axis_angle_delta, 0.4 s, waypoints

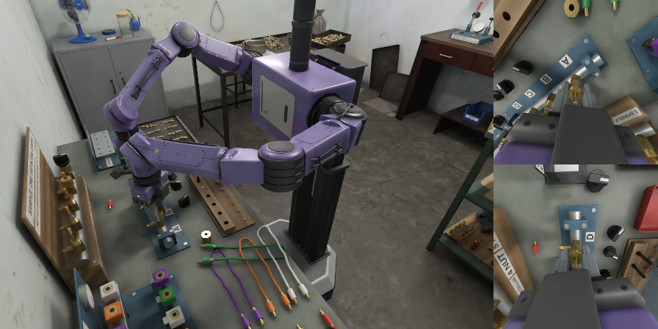R 587 -131 938, 0 0 -100, -98 -17 0, 27. L 583 109 938, 0 0 -100, 77 64 0, 27. Base. Camera 634 740 1548, -37 -70 -61, -88 48 -1

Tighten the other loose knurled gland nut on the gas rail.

right position: -0.1 0.0 -0.1; rotation: 0.00 0.00 -1.00 25.7; gripper: 0.0
left position: 0.0 -0.1 0.0; rotation: 0.00 0.01 -1.00 1.3; gripper: 0.0
base: 0.0 0.0 0.0
